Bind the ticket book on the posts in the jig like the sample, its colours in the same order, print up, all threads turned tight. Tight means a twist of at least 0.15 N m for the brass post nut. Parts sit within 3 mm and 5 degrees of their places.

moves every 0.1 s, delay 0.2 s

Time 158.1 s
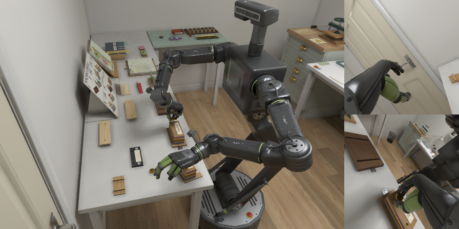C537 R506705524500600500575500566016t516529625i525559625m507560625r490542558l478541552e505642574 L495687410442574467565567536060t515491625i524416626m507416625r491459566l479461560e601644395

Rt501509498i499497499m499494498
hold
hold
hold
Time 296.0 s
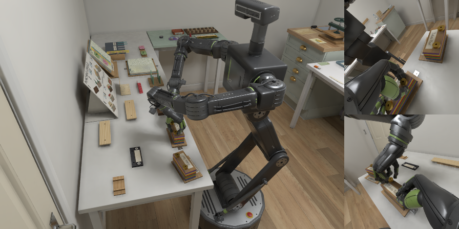C537 R510711527542570442420498440000t516541624i523550625m505546621r490541561l479540555e527646635 L508711502500600500403500526023t516473624i524435625m506435625r490458556l478458551e529642458

L502500498500451500500t499501501r500500504l501501505
L502500499500445501500m501500500r500501503e515503459
L503500499500445501500r500500502l500500503
L503499500500445501500r500500502l500500502e524498453
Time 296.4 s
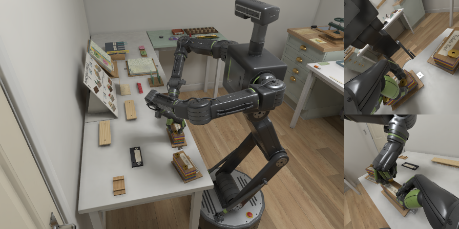C537 R510711527542570442420498440000t516541624i523550625m505546621r490541561l479540555e527646635 L508711502500600499402500482026t515473624i524433626m506433625r490460561l478460555e531643450

L503500500501444501500r500500502
L502500501501444501500r500500502e528493459
L502499501500449501500l501500501
L501500501500456501500r500499501e516477479
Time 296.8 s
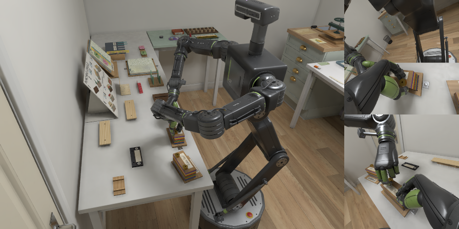C537 R510711527542570442420498440000t516541624i523550625m505545621r490541561l479540555e527646635 L509712502500600499447499415027t515474625i524433626m507433625r490460564l478460558e540643430

L501501501500463501500
L501500501500467500500e503470498
L500500501500471500500
L499500501500476501500e498479505
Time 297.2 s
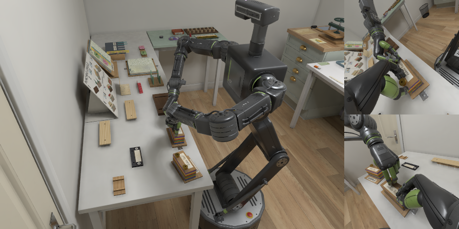C537 R510711527542570442420498440000t516541624i523550625m505545621r490541561l479540555e527647635 L509712502500600499511499401026t515474625i524433625m507433625r490460566l479460559e548634420

L500500501500477501500e503498497
L500500500500477501500
L500500500500474500500
L499500500500467501500
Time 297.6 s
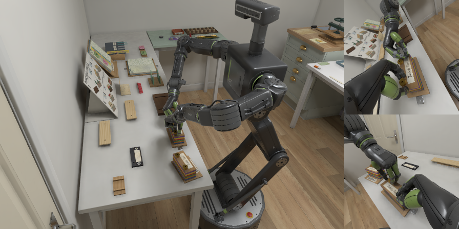C537 R510711527542570442420498440000t516541624i523550625m505545621r490541561l479540555e527646635 L510711503500600499547499412026t515475625i524434625m507433625r490460566l479460559e548626421

L498500501500462501500t501498499i500498500
Rm500505504 L498499501500456501500t503496499
L499499502500449501500t505495499
L499499502500444502500i499500500e475528534
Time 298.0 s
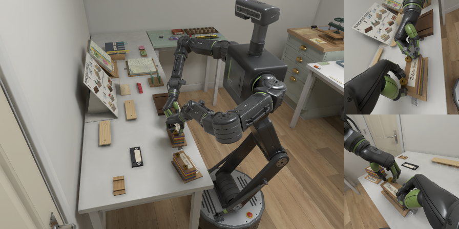C537 R510711527542571443420498440000t516541624i523550625m505545621r490541561l479540555e527646635 L510711502501600500581499441029t511477625i524433625m507433625r490460566l479460559e549637418

L499499502500443501500t501500500i500501500
L499498501499456501500t500501500e478516537
L501499500499478500500
L501499499499494500500
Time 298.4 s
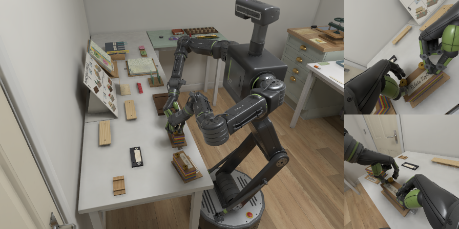C537 R510711527542570442420498440000t516541624i523550625m505545621r490541561l479540555e527646635 L509711503500600501599500515026t516473624i523432625m507433625r490460566l479460559e541649431

hold
hold
hold
L501500499t499497500i500505500m500505500
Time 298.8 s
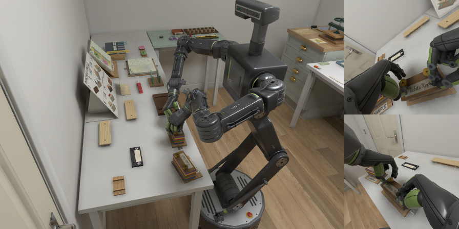C537 R510711527542570442420498440000t516541624i523550625m505545621r490541561l479540555e527646635 L509711503500600500594500534026t516474624i524433625m507433625r490460566l479460559e538651436

hold
Lt500497501i500506500m500505500
L500499499500504500500t500497501i500506500m500505500
L501500499500521499500t500496500i500506500m499500500
L501500499500539499500t500497499i499502499m500501499
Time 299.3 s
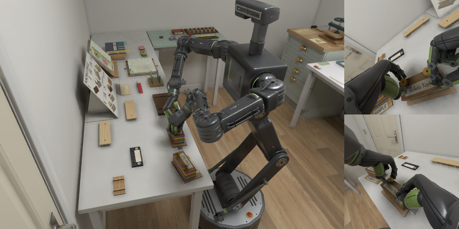C537 R510711527542570442420498440000t516541624i523550625m505545621r490541561l479540555e527646635 L509711503500600500594500534019t515471624i524438626m507437625r490460566l479460559e538651436

L502500499500548499500t500493497i499503498m500503498r500500499l500500499e523479464
L502500498500550499500t500489497i498505498m500505498r500500497l500500497
L502500499500550499500t500489497i499507498e520473474
L502500499500546499500r500500497l501500497
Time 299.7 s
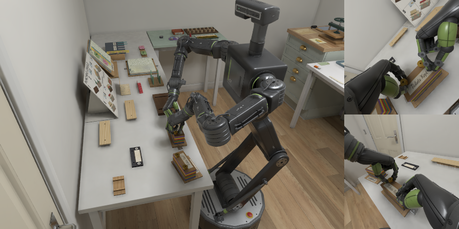C537 R510711527542570442420498440000t516541624i523550625m505545621r490541561l479540555e527646635 L509712503501600499599499487017t516470624i524439626m506438625r490460566l479460559e544645425

L502500499501531500500m500506498r500500497
L501500499501512500500t499492498l500500498
Lr500500497l500500498
hold
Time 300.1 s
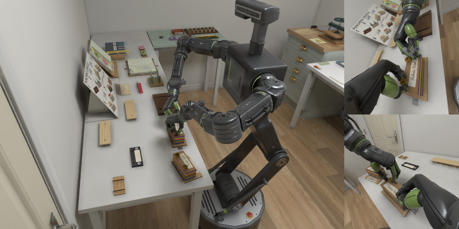C537 R510711527542570442420498440000t516541624i523550625m505545621r490541561l479540555e527646635 L509711503500600500573500431015t516469624i525438626m506438625r490460562l479460555e550635418

Lr500499497l500499498
hold
Le503509498
L502500499r499499499l500499499e506519495
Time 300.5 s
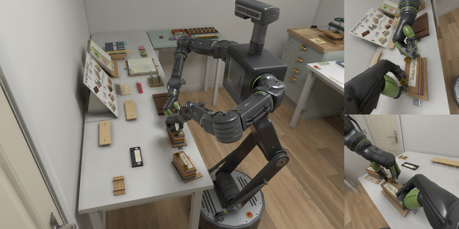C537 R510711527542570442420498440000t516541624i523550625m505545621r490541561l479540555e527646635 L509711503500600500571500430016t516469624i525439626m507438625r490459558l479460553e550635418

Le508526495
Le510529494
Lr500499499l500500499e509528497
Le509529499
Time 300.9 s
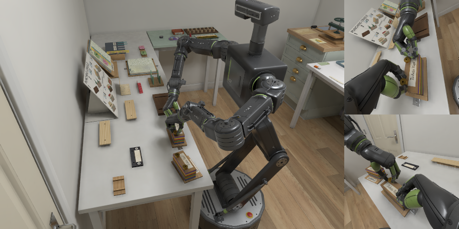C537 R510711527542570442420498440000t516541624i523550625m505546621r490541561l479540555e527646635 L509711503500600500571500430016t515469624i525439626m507438625r490458557l478458552e552642416

Le508524499
hold
hold
hold
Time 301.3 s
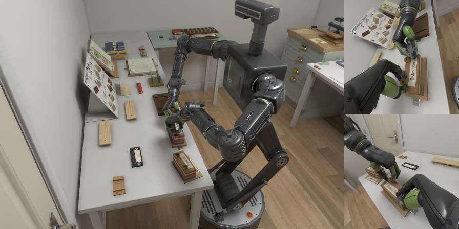C537 R510711527542570442420498440000t516541624i523550625m505545621r490541561l479540555e527646635 L509711503500600500571500430016t515469624i525439626m507438625r490458556l478459551e556653415

hold
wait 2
L503500499499515499500e496481498
L503501499499529498500e490461499
L503501498500534498500e488458503
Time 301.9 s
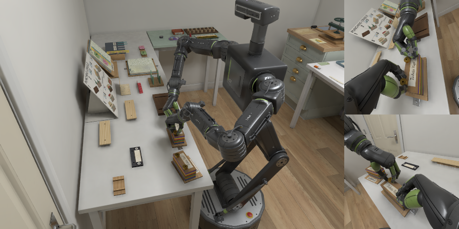C537 R510711527542570442420498440000t516541624i523550625m505545621r490541561l479540555e527646635 L509711503499600500569500428015t515468624i525439626m506438625r490458556l478459551e556654415

L503500498500533498500
L502500498500533499500
L503500498500533499500
L503499498501537499500i498508497r500499500
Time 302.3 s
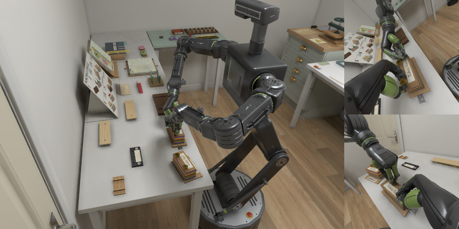C537 R510711527542570442420498440000t516541624i523550625m505546621r490541561l479540555e527646635 L509711502500600499528499404015t514468624i525439626m506437626r490458556l478459551e551640417

L502499498501543498500
L501499498500548498500e477508528
L501498498500550499500
L501498498500550499500
